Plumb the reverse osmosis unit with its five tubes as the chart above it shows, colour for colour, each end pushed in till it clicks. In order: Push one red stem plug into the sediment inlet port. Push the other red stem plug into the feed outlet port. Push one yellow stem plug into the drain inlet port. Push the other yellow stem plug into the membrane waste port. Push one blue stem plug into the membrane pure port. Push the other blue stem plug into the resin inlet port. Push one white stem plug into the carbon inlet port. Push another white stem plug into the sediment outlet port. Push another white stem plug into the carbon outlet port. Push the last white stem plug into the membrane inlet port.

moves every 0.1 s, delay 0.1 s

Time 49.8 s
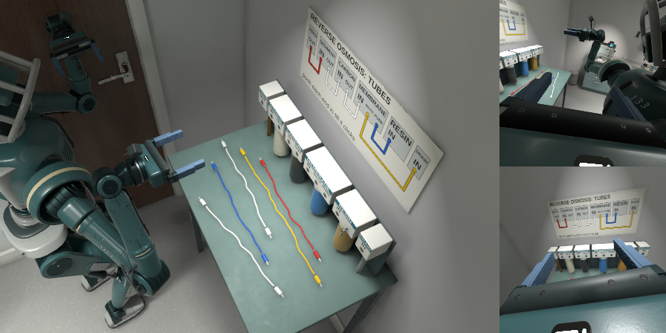C555 R468718414585508552553490416110e437781357 L377731501552506415415501448110e347802535

hold
B501499499
B502496498
B504491495
B507486493
B509481490
B511477488
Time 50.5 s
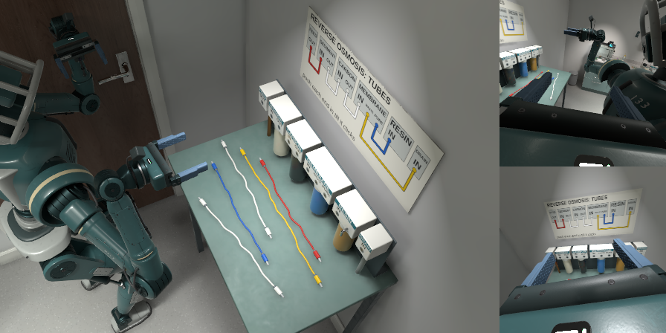C555 R471718411586507551551490415110e440781354 L381731499551506414414501449110e352802533

B513475486
B514472485
B516468483
B516466482
B517463481
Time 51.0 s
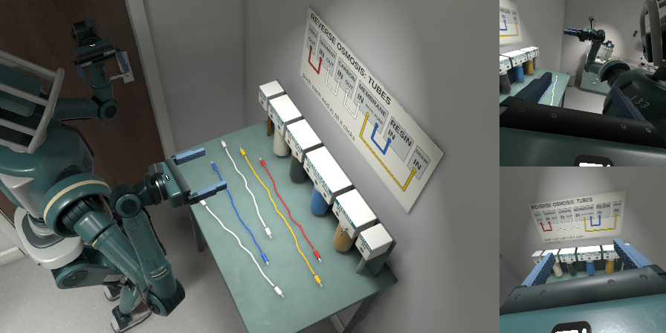C555 R484718397588508546547490412110e450781342 L399731490546506412411501454110e371802525

B518462480
B519462480
B519462479
B518462480
B518463480
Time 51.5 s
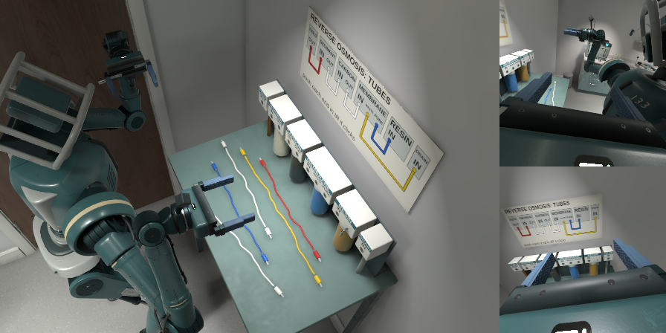C555 R502718377592508540540490409110e463781324 L423731475540506408408501460110e398802513

B517465481
B517466482
B515469484
B513472485
B512475487
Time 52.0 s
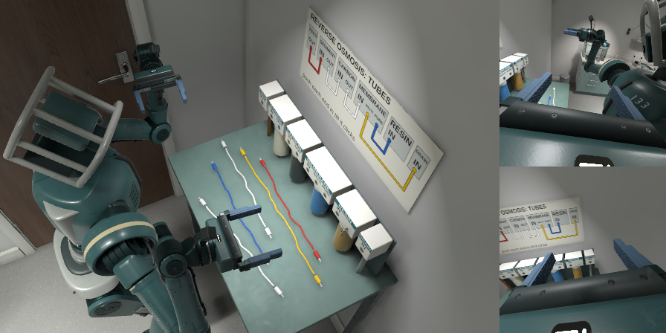C555 R516718356594508533534490406110e474781306 L444731460533506406406501467110e423802499

B510479489
B508484491
B506488493
B504492496
hold
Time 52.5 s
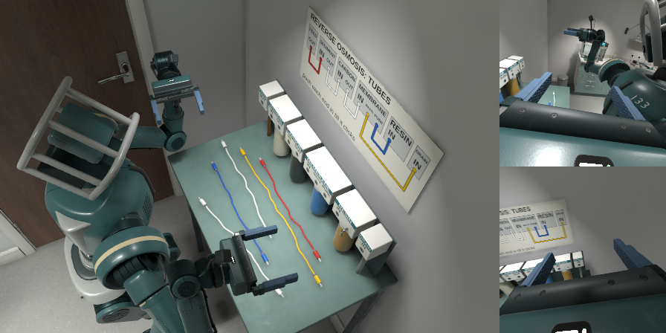C555 R523718344595508529530490405110e479781296 L456731450529506405404501471110e436802491

hold
hold
hold
hold
R503503501501500501500 L502501500501499501500e497500505
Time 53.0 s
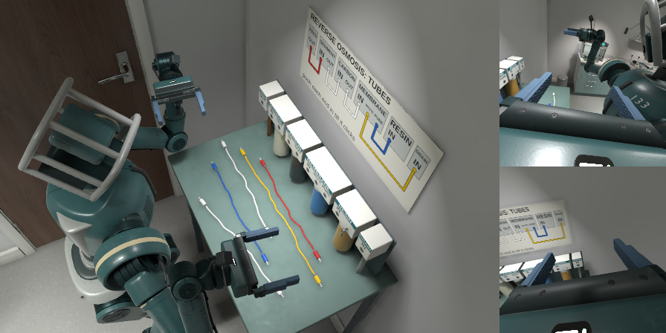C555 R524718343595507529530490405110e479781295 L456731450529506405404501471110e436802490

R505506504502499503496 L504503500502497503496e493500511
R510511508505498505500 L508506499503495505500e488499518
R514517512507497508492 L511508499504493507494e485498521
R519523517508496510500 L515511499505490509500e488496519
R521526522509495512495 L517513500506489510496
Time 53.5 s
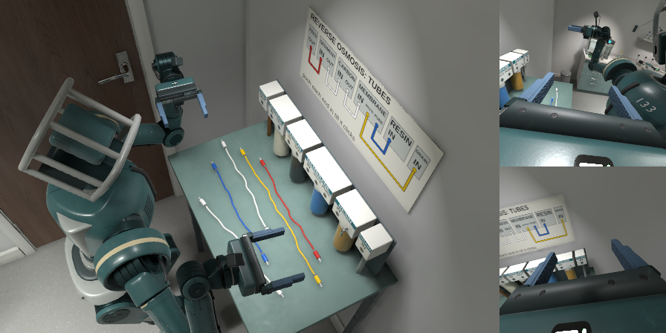C555 R528723346594513532533498406102e479783296 L460734449535513407407496464102e432801497

R522529528510494513500 L518514501506488511500
R520529533509493513494 L518515502506487511495
R516528537507493513500 L517516504506486510500
R513527541506493513495 L517516506506485510496
R509526544505493512500e511493507 L517517507506485509500
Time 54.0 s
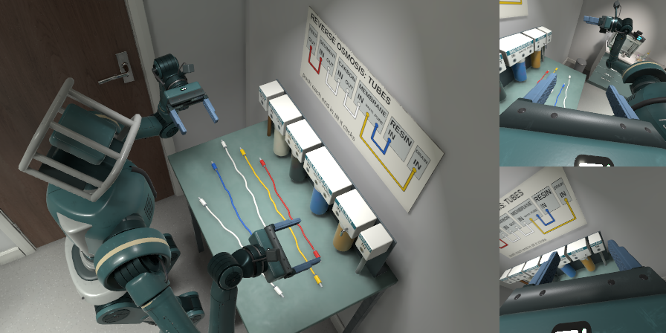C555 R539738362585528545540522411091e481786298 L469741450551531419419484443093e429798504

R505525547503493511493e516495513 L516518509506485509495e491493513
R501523548501493509500e521496519 L515518511505484509500e490493513
R497521548498494508493e523499525 L514518513505484508495e492494511
R493522547496495506500e525501531 L514518514505484507500e489492514
R490522544494496504490e522503533 L513517516505484506496e485489517
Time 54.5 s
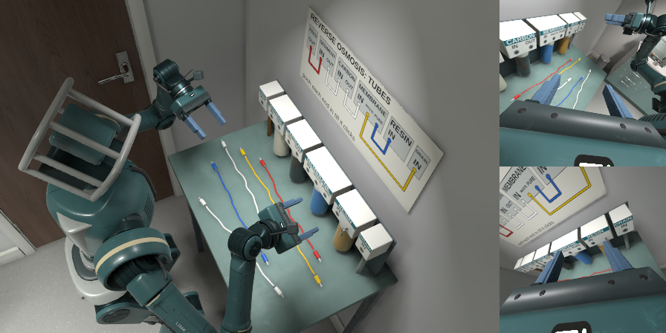C555 R541751387572542556545533417072e490783307 L478751455565548440443479421079e424794510

R486524540491497502500 L512517518505483506500e488491514
R485526534488498500490 L511517520505483505495
R485529523486500498500 L509517521505483504500
R486529513486502497493 L508517522505482503495
R489526504487503497500 L507516523504482503500e489495509
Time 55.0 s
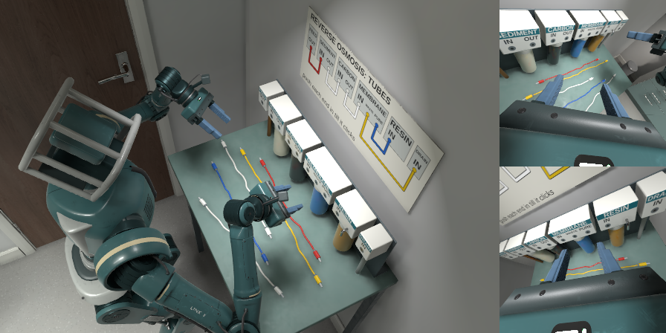C555 R534765407569553549547518414053e500785323 L484760465574559467472482406070e419790516

R492523499489503497500 L506515525504482502495e485490513
R495517497492502497500 L504515527505482501500e485492511
R497511496495502498500e500496496 L502514528505482501494
R499505497 L501514529505482500500
R500501499500500500497 L500513530505483499495
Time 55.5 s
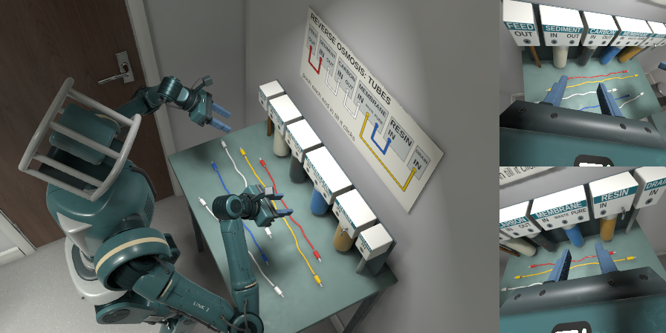C555 R530776407574557536544500410046e500785325 L487769478577563498506490401054e412788521

R500500500500500501497 L498512531505483498500e482494509
R500500500 L496510531505483498496e481491511
R500499500500500500500 L495508528505485498500e485495507
R500500500 L496507522504488498500e490499503
L497504515503492498500e492498503
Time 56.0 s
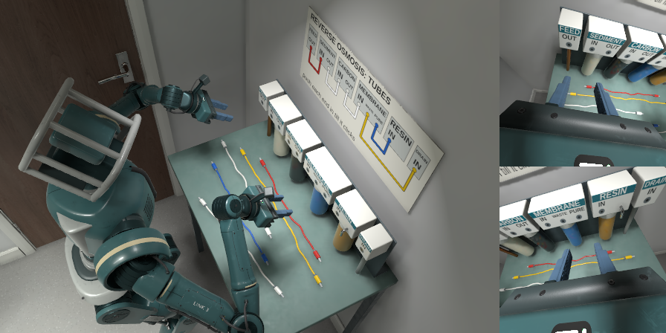C555 R530776407574557535543500410043e500784325 L486775494575560527535498407045e404786525

L498502510502495499500e494495504
L499501504
L500501501500499500500
hold
L500500500
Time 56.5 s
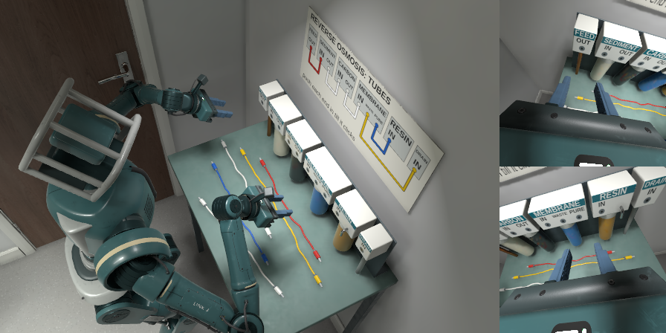C555 R530776407574557535543500410043e500785325 L485776499574557535543500410045e401785526

hold
R501502500500502500500e501497499 L501501499500499500500
R503505499500504500500e501496499 L502504498500498500500
R506510498500507500500e502495500 L504507497500496500500e506498499
R508515497500511500503e503494502 L506511496500494500500e509495500
R511518496500515500500e505495507 L508513495501492499500e513495498
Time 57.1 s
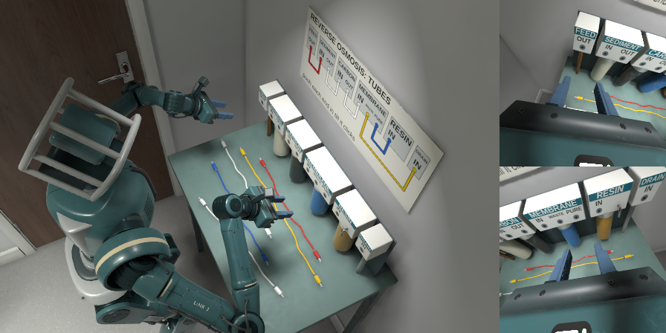C555 R531778406576557531538500407043e501783324 L486778498572558538546500411045e403785525

R512522496500517500500e505496511 L509516494501490499500e517496496
R513523496500518500500e506495512 L510517494500490500500e520497494
R513524495500519500504e507493513 L510518494500490500500e521497493
R513523495500519500500e508492514 L510518494500490500500e521496493
R513523496500519500500e507492516 L510518494500490500500e521495492
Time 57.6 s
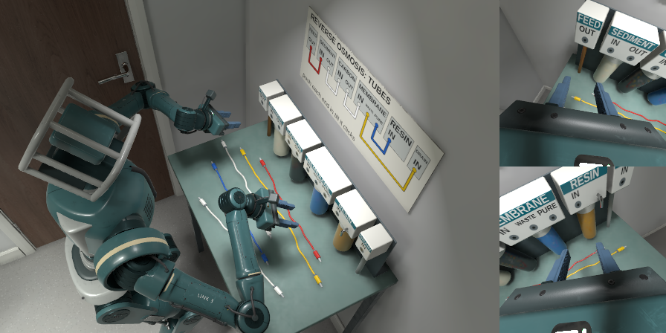C555 R538790404582557506507500400050e504780330 L491786495565557550561500421045e412783523

R513523495500518500500e507492517 L510517494500490500500e520496491
R513524495500519500503e507492518 L510517493500490500500e522496489
R512524495500518500500e506492519 L510518493500490500500e522496489
R513524496500519500500e506492521 L510518493500490499500e521495488
R513524495500519501500e505493522 L510518494501490500500e521495487
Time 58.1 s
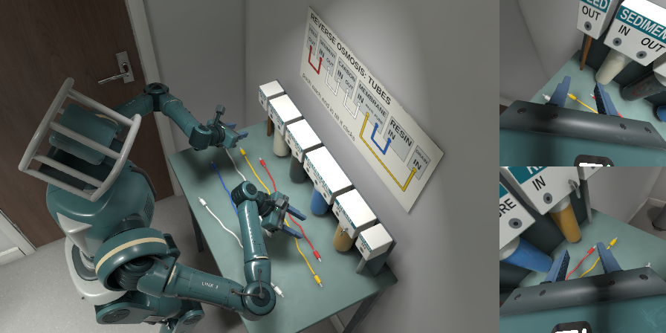C555 R545802401580556477473500404053e508776339 L497796492555557562575500434045e424780518

R512523496500519501504e504493522 L510517494500490500500e520497486
R512523496500518500500e503494523 L510517493500490500500e520496485
R512524496500518500500e502495524 L509518493500490500500e520495484
R512524496500518500500e501498525 L510517493500490500500e519495484
R512523496500518500503e499500525 L510516494500490500500e519494483
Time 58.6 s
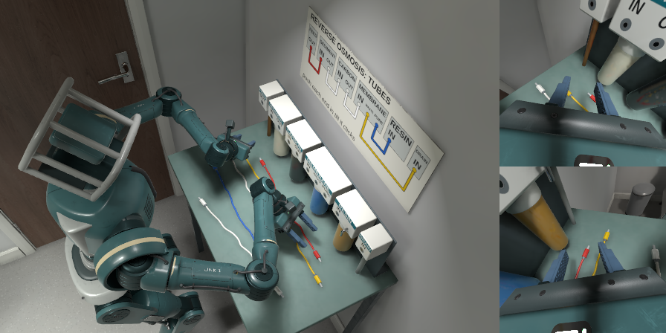C555 R552815399567556451441500419057e510773352 L502806488542556571586500449045e435778510

R510519496500516500500e499500523 L508514495500491499500e515496485
R508515497500512500500e499499519 L506511495500493499500e512496487
R505511498500509500500e499499514 L504509496500496500500e508497491
R503507499500505500500e499499509 L503505498500498500500e506496494
R502503500501502500500e500499504 L502502499
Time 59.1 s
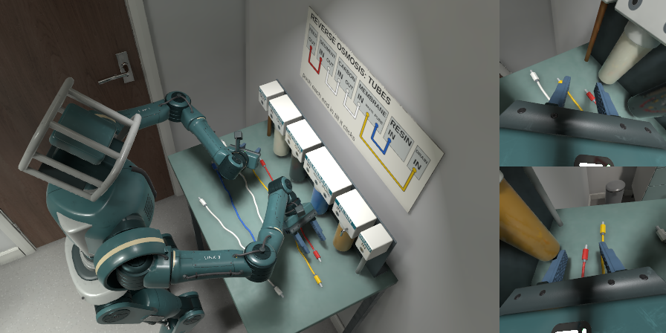C555 R557824397551556435422500438060e509772363 L506813485531556577593500462045e442776503

R501501500
hold
hold
R500503499500500500468
R501508499e500499504
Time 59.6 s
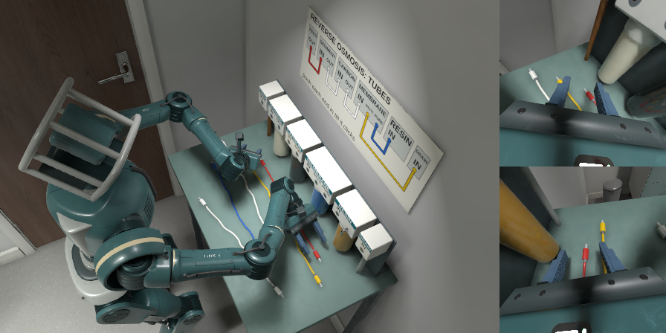C555 R557825397550556434420500439060e509772364 L506813485531556577593500463045e443775502

R503513498499501500500e499498507
R504515497e499500507
R503516497500501501500e499501506
R503514497e499501504 L500500500
R502509498
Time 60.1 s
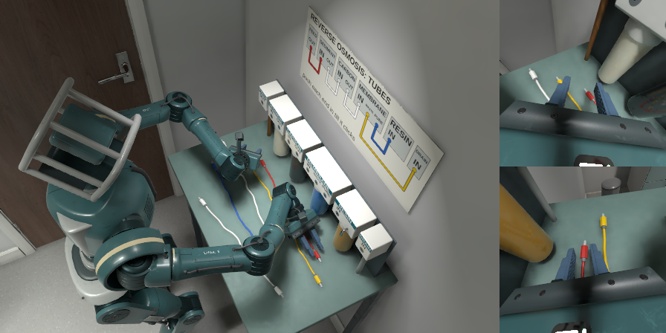C555 R559833395549556433419499441028e508772367 L506813485531556577593500463045e443775502

R501505498
R501502499
hold
hold
R499500500500500500472
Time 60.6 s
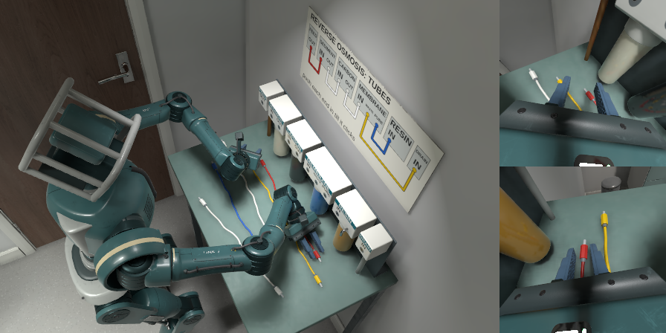C555 R559835394549556433419499441028e508773367 L506813485531556577593500463045e443775502

hold
R500500500
hold
hold
R500497500
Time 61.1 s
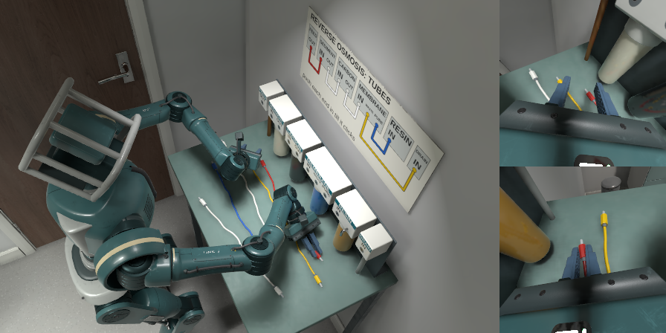C555 R559835395549556433419499441012e508773367 L506813485531556577593500463045e443775502

R499495501500498500500
R498492501500495500500
R497490501500491500500
R496491502500486500500
R495493504500483500500 L500500500500499500500
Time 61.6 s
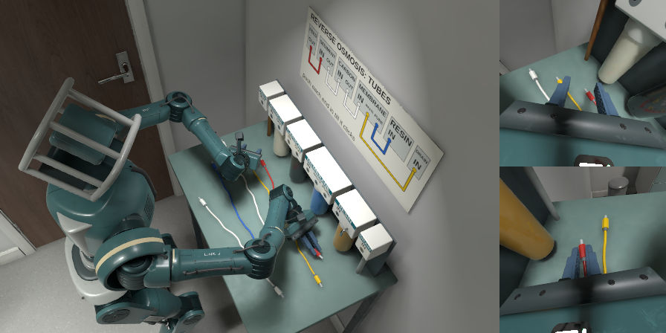C555 R558831395555556438426499433012e509770364 L506813485531556577593500463045e443775502

R493494504500482500500 L501502500500498500500
R493494504500481500500 L503504499500496500503e506495494
R494494504500481500500 L505506498500493500500e511492488
R494495504500482500500 L508508497500490500505e513493483
R494495504500483500500 L510511497500487500500e516496476
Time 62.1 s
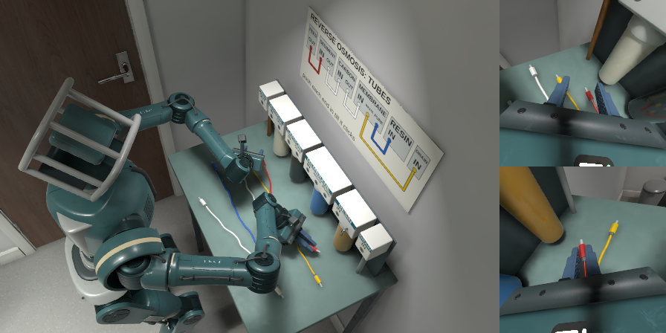C555 R555828397573556461454499411012e511765352 L508815485524556579596500471052e446774499

R494495503500485500500 L512513497500485500504e517498471
R496496502500489500500 L513514497500484500500e517498467
R498498501500493500500 L512514497500484500500e516500464
R500499501500496500500 L511512497499486500500e514499465
L509510497499489500503e510499469
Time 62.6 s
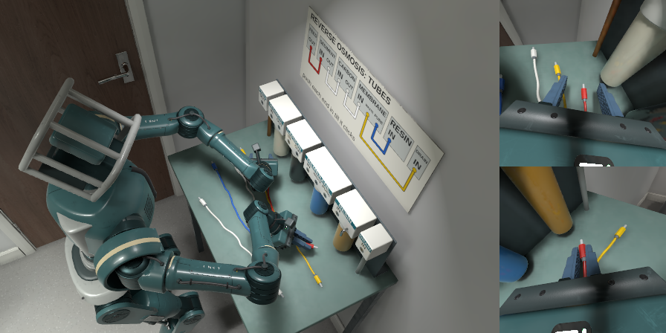C555 R552826399580556478474499404012e511761344 L514823483500556583600501499057e455773483

L506506498500492499500e507499476
L503504499500495499500e504500485
L502502500
hold
hold
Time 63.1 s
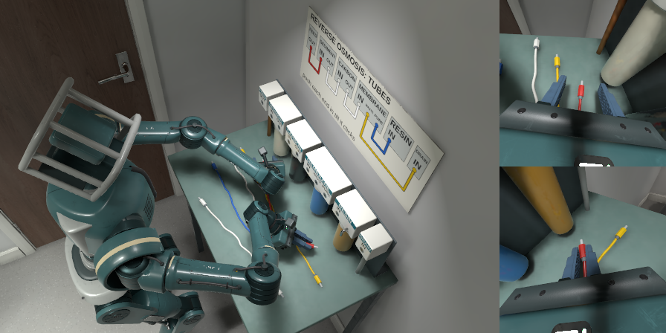C555 R552826399580556478474499403012e511761344 L517825482492556582599500510060e458772472

hold
L500503500500500500465
L501508500
L503514501500501500500
L503517501500502500500
L502517502
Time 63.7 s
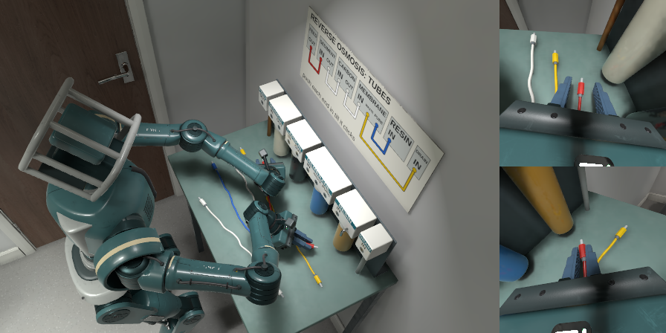C555 R552826399580556478474499403012e511761344 L518830482492556582600500509037e458774470

L501515503
L500510503
L500505502
L500503501
hold
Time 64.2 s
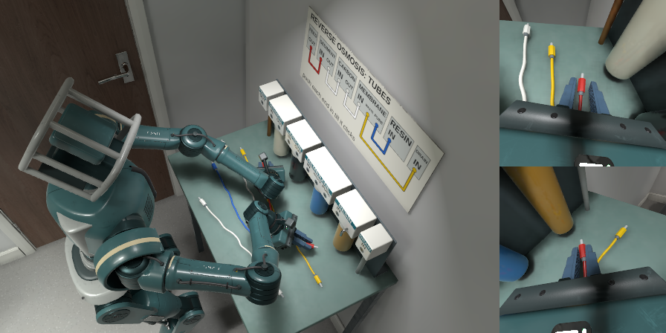C555 R552826399580556478474499403012e511761344 L518835484493556582600500508025e457778468

hold
L500500500500500500475
hold
hold
hold
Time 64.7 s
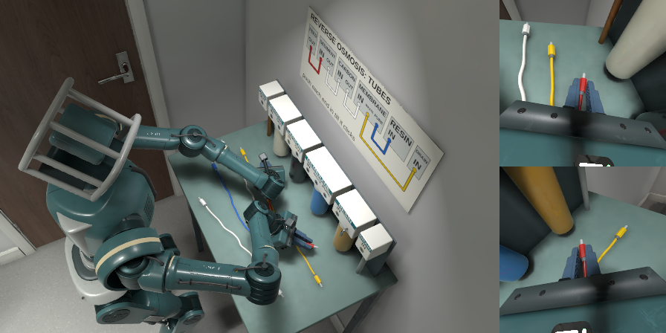C555 R552826399580556478474499403012e511761344 L518836484493556582600500508013e457778467

L500499500
R499498502 L499497501500501500500
R498495504500499500500 L499493502500502500500
R494490512500497500500 L497487507500504500500
R490486521500495500500 L494481512500507500500e496480536
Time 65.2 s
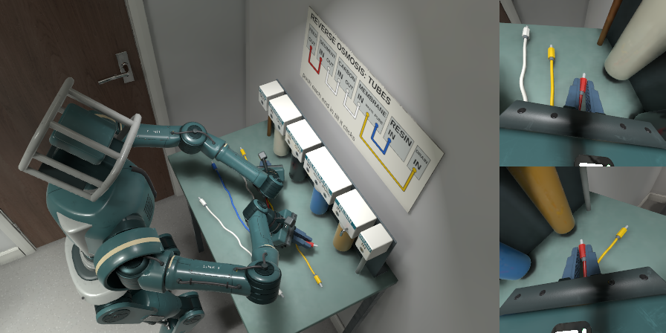C555 R552825400580556479475499403012e511760344 L518834484495556583600500506012e457777470

R485482532500493500500e502491519 L490477518500511500500e492471546
R481480541500491500500e502489525 L486474523500514500500e486468551
R478478546500490500500e501490528 L484473526500516501500
R477479547500490500500 L485474526500517501500
R477479548501490500500 L485473525500517500500
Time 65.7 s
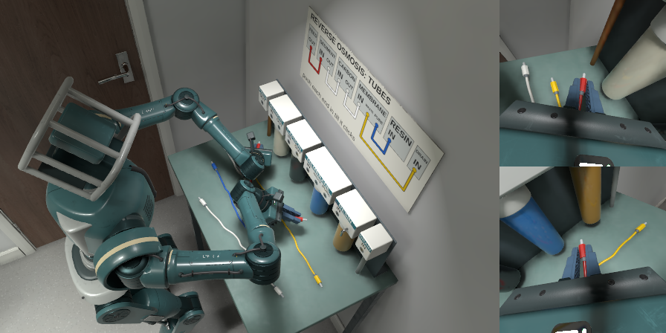C555 R542814420582556491490499401012e511756355 L511820495515556582598500482012e451763494

R478478547501490500500 L484473525500517500500
R478478546500490500500e494487532 L484473525500517501500
R478479547500489500500 L485473525500517501500
R477479548500489500500 L485473526500517500500
R478478547500490500500 L485474525500517500500
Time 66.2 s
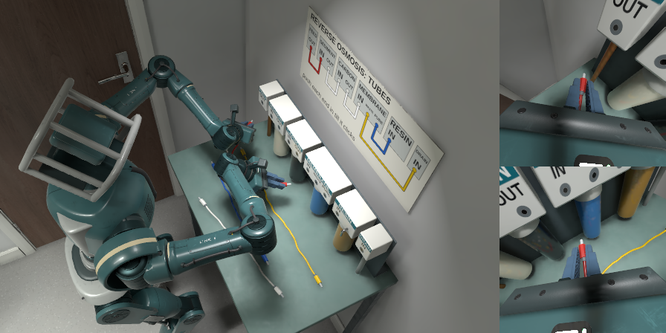C555 R530803446582556507509500400012e509751372 L503806509540556572587500451012e432749516

R478478547501490500500 L484474525500517500500e445483527
R477478548501489500500 L484474526500517500500e442490523
R477479547500489500500 L484473525500517500500e439497519
R477479548500489500500 L484473526499517500500
R477478547500490500500 L484473526499517500500
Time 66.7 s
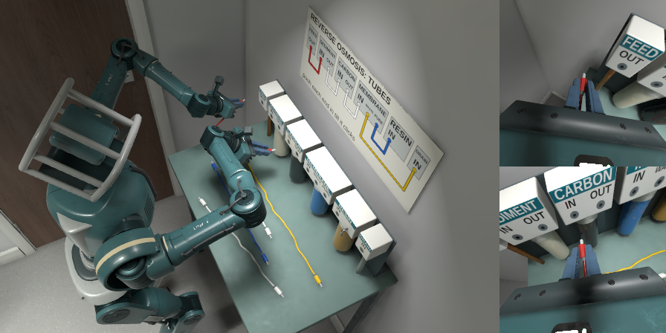C555 R518791471579557523527500404012e502746388 L494791523561556556567500426012e402743530

R479479546501490500500 L485474524500517500500
R484486541501491500500 L486478521500514500500
R490493535500492500500 L489482517500511500500
R497501525500495500500 L493488512501508500500
R503506516501497500500 L497493506501505500500
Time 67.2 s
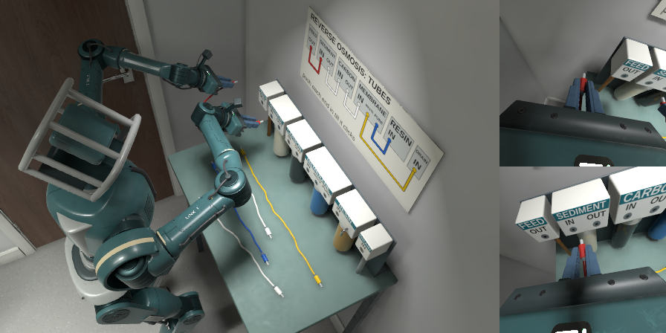C555 R509784493575557535542500409012e492744402 L487779534574556538546500411012e375746532

R505508508 L499497502
R505507503 L500499501
R504504502 L501500501
R503501501 L502500501
L502500501
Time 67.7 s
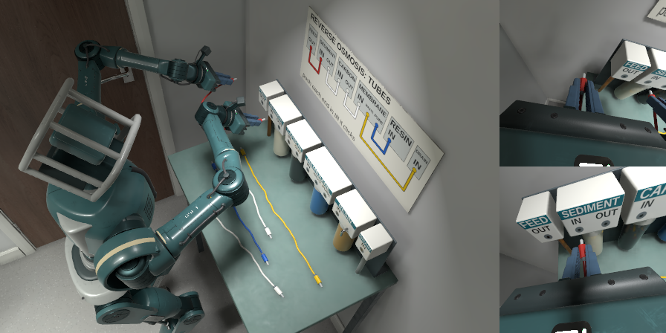C555 R512787497574556536544501410012e491747404 L487778535575556536544500410012e372747532

R501500500
hold
hold
hold
R502500502
R505499503
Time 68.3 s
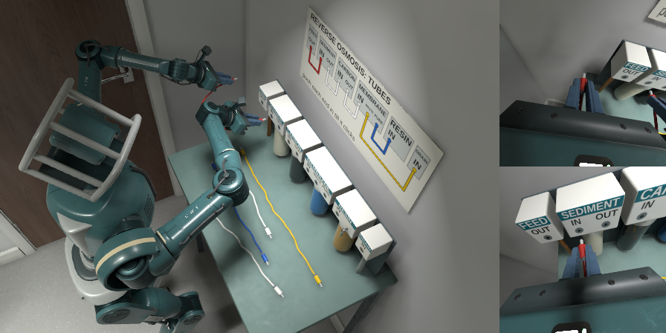C555 R512787497574556536544501410012e491747404 L487778535575556536544500410012e373746532

R506499504499500501500
R506500504
R506500504500501500500
R507500503
R507500503
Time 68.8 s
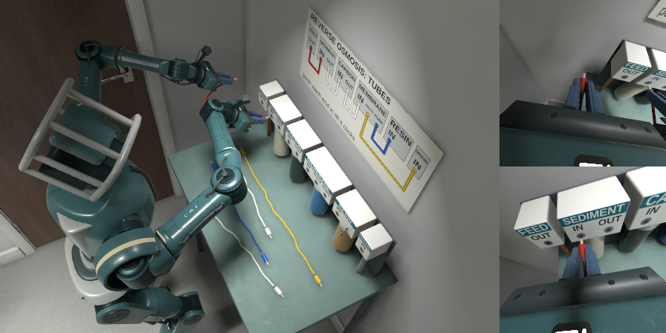C555 R516787499574557535543500410012e490748406 L487778535575556536544500410012e373746532

R506500503
R506500503
R506500503
R508500504
R510500505
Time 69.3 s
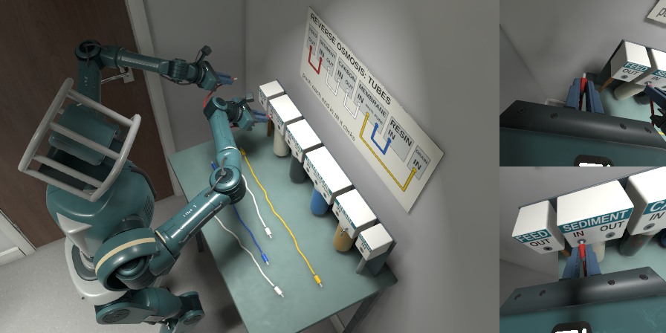C555 R518786500574557535543500410012e489748407 L487778535575556537544500410012e373746532

R511500505
R512500505
R514500506
R515500507
hold
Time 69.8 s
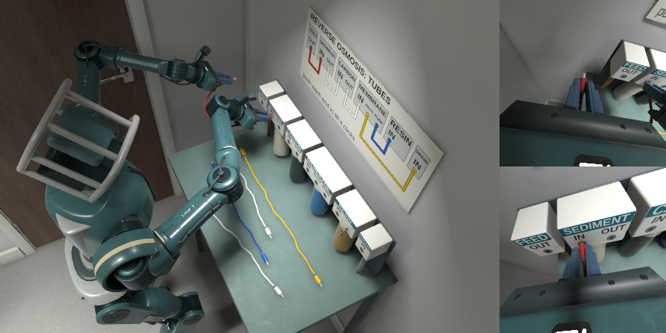C555 R519786501573559534543500409012e488749408 L487777535575555537544500410012e373746532

hold
R508500503
R503500501
R501500500
R500500500
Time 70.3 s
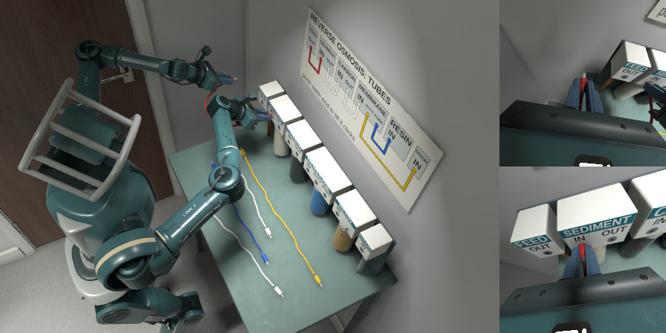C555 R520787501574558535543500410012e488749408 L488778535575556536544500410012e373746532

hold
hold
R500500500500500500515
hold
hold
hold
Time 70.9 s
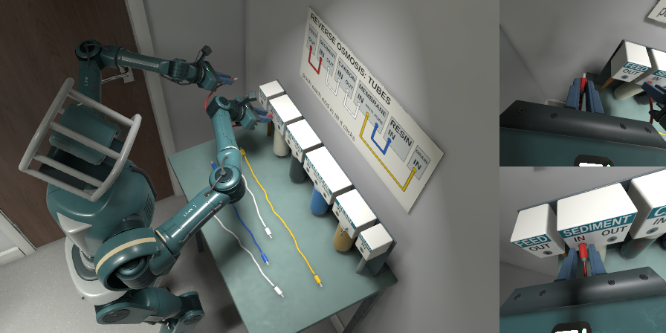C555 R520787501574557535543500410027e488749407 L487778535575556537544500410012e373746532

R499498499
R497495498
R494491495 L502500496
R491486491 L505501489
R490484482500500500504e510483486 L511502478e518490500
